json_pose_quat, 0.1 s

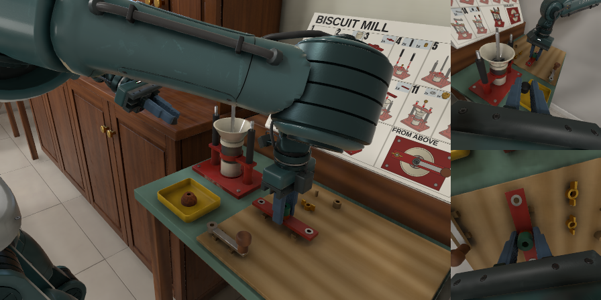R 435 -339 37, 0 -1 -100, 100 -6 0, 27. L 386 -40 178, 28 -86 -42, -95 -32 1, 17. Base. Camera -46 -604 466, 66 59 -47, 68 -73 3
{"right": {"position": [0.435, -0.339, 0.037], "rotation": [0.003, 0.729, 0.685, -0.006], "gripper": 0.027}, "left": {"position": [0.386, -0.040, 0.178], "rotation": [0.316, 0.686, -0.492, 0.433], "gripper": 0.017}, "base": [0.000, 0.000, 0.000]}

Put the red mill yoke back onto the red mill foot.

{"right": {"position": [0.436, -0.339, 0.068], "gripper": 0.000}, "left": {"position": [0.386, -0.039, 0.179], "gripper": 0.000}}
